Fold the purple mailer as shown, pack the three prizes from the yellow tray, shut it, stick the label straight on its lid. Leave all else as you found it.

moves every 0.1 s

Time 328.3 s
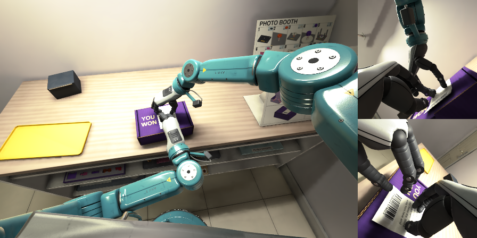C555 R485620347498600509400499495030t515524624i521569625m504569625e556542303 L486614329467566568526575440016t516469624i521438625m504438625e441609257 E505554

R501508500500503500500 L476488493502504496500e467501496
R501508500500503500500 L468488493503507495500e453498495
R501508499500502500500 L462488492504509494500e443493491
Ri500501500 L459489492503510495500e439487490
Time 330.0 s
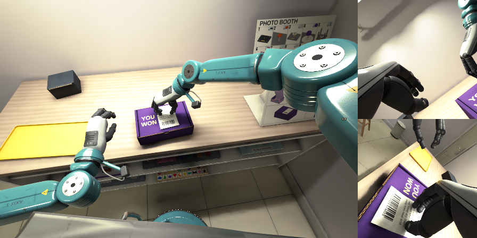C555 R485620347499600509400499499030t515524624i521569625m504569625e557541303 L443601322497564577512576437016t515469624i521438625m504438625e378580248 E505554

R502492497499495500500i500502501
R503490493499496501500t501500501
R505493486499498500500t498501500i500499500 L500500500
R507498477498499500500
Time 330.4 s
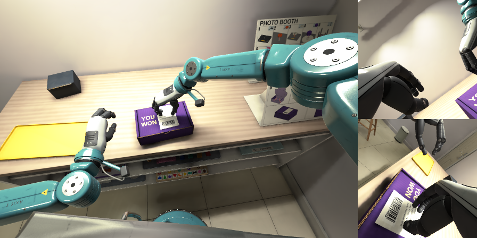C555 R487617343498600507400499493032t517524625i521571626m504569625e560538303 L443601322497564577512576436016t515469624i521438625m504438625e378580247 E505554

R509500472497500500500
R507505479t499500500
R503509491
R501512497
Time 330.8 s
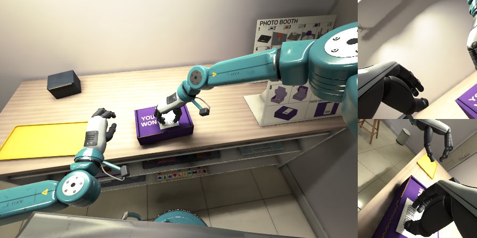C555 R489619335498600505400499493031t516524625i521570626m504569625e565535303 L443601322497564577512576437016t515469624i521438625m504438625e378580248 E505554

R500510499
R500506500
hold
R500505500
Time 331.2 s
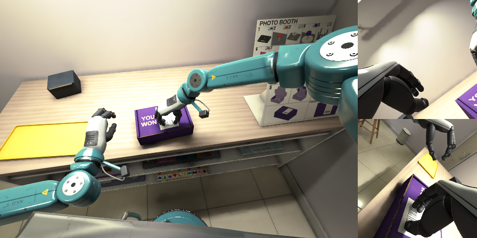C555 R489620335498600505400499494031t516524625i521570626m504569625e565536303 L443601323497564577512576437016t515469624i521438625m504438625e378580248 E505554

Rt499501500
Ri500499500
hold
R500504500
R500497500
R499489503501500500500t499501499
R496488515505500501500
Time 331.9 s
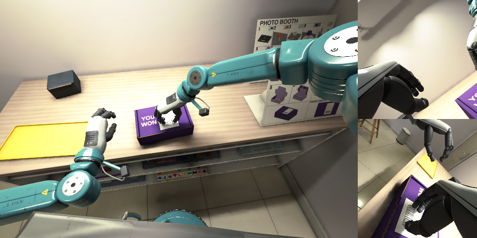C555 R489617336499600506400499494029t515525624i521569626m504569625e565534303 L443601322497564577512576436016t515469624i521438625m504438625e378580247 E505554

R491494527509499502500
R487499539513500504500t500499500
R486501543515500504500
R491503532511500503500
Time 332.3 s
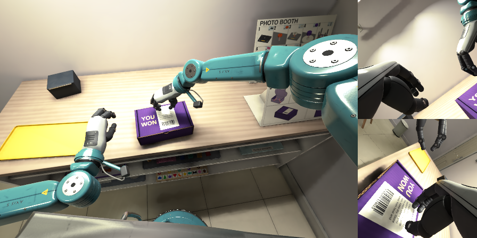C555 R484617352494597524400496493030t515524624i521569626m504569625e560539303 L443601322497564577512576436016t515469624i521438625m504438625e378580247 E505554

R495506516505500501500
R498510506
R499512503501500500500
R500508501
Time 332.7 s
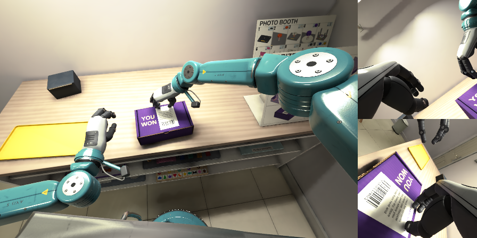C555 R483619356493596527400495493030t515524624i521569625m504569625e556544303 L443601323497564577512576437016t515469624i521438625m504438625e378580248 E505554

Ri500501500
Rt500500501
hold
hold
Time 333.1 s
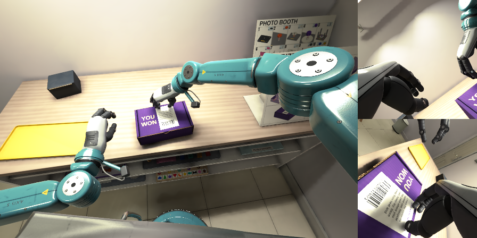C555 R483619356494596527400496493030t515525624i521569625m504569625e556544303 L443601323497564577512576437016t515469624i521438625m504438625e378580248 E505554

R500494501t500493501i501508500m500506500 L499500502t500506500i500494500m500494500
R500482501t500485501i500513500m500512500 L498500502t500511500i500489500m500489500
R501476501t500481500i500516500m500516500 L497500501t500516500i500484500m500484500
R503480498500500501500t500487499m500512500 L497500500t500515500i500485500m500485500
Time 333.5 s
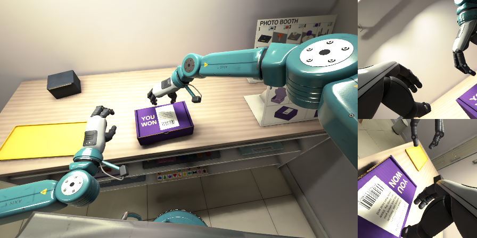C555 R483612356494596527400495493059t515509625i521584626m504583626e558539303 L442601323497564577512576436042t515481625i521425625m504424625e377579248 E505554

R506485499500501502500t500494499i500506500 L497500501
R510487499500502502500
R517489498500503503500 L498500501m500499500
R522490498500504504500 L497500501
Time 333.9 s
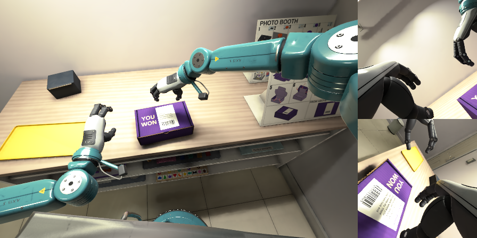C555 R489607355491596527400492496066t515506624i521587626m504587626e565534303 L441601323497564577512576436056t515488625i521418625m504418625e377578247 E505554

R527492497499504505500 L497500501
R532492497499505505500 L498500501
R537493496499506506500 L498500501
R541494495499507507500 L498500501
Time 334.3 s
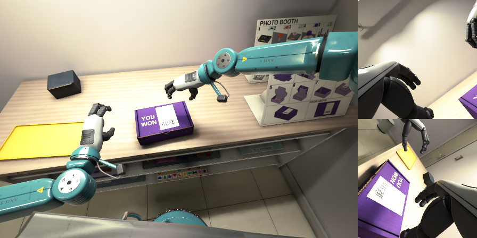C555 R503604353485595527402483504066t515506624i521587626m504587626e580531300 L440601324497564577512576436056t515489625i521418625m504418625e376577247 E505554

R545495495500508508500 L497501501
R549496495500509509500 L497501501
R553498494499509510500 L498500501
R552500494499508509500 L498500501
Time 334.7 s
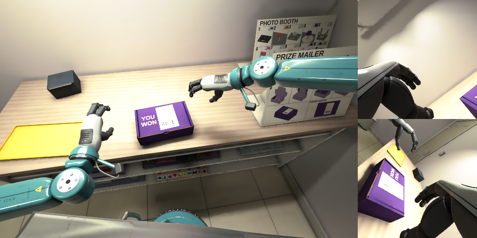C555 R521602351477593529405472516066t515506624i521587626m504587626e602535290 L439601324497564577512576436056t515489625i521418625m504418625e375576247 E505554

R534501496499505505500
R512500499500502502500
hold
hold
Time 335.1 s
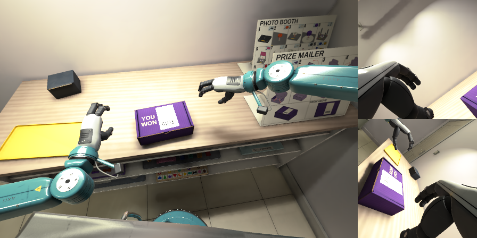C555 R530602350474592530408467520066t515506624i521587626m504587626e609538284 L439601324497564577512576436056t515489625i521418625m504418625e375575247 E505554

hold
hold
L500500499
R499501501
hold
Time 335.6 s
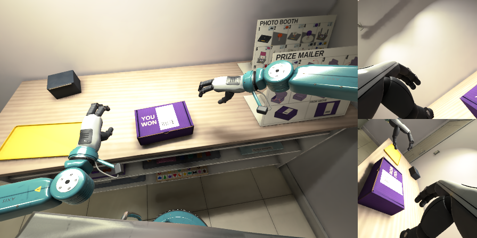C555 R529602351474592530408467520066t515506624i521587626m504587626e609538285 L439601324497564577512576436056t515489625i521418625m504418625e375575247 E505554

hold
hold
hold
hold
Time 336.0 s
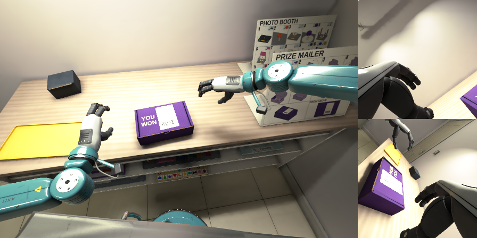C555 R529602351474592530408467520066t515506624i521587626m504587626e609538285 L439601324497564577512576436056t515489625i521418625m504418625e375575247 E505554

hold
hold
hold
hold
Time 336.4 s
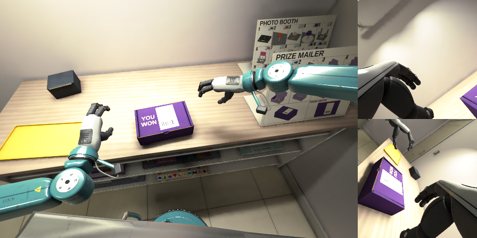C555 R529602351474592530408467520066t515506624i521587626m504587626e608538285 L439601324497564577512576436056t515489625i521418625m504418625e375575247 E505554

done
